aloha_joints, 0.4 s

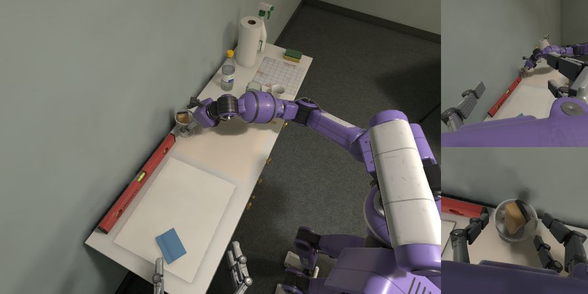R joints 81 54 -31 91 -144 73 42, 823 -197 80, 71 0 -71, 1 -100 0, 106. L joints 51 54 55 119 -70 87 -19, 497 303 399, 59 -80 -10, -81 -58 -10, 128. Torso joints 318. Camera 439 384 920, 20 -52 -83, -90 -43 5
[0.883, 0.951, 0.966, 2.068, -1.223, 1.511, -0.325, 1.00, 1.414, 0.937, -0.536, 1.589, -2.508, 1.280, 0.725, 0.83, 0.318]

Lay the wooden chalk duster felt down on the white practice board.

[0.883, 0.951, 0.966, 2.067, -1.222, 1.511, -0.326, 1.00, 1.418, 0.918, -0.546, 1.544, -2.522, 1.247, 0.713, 0.83, 0.318]
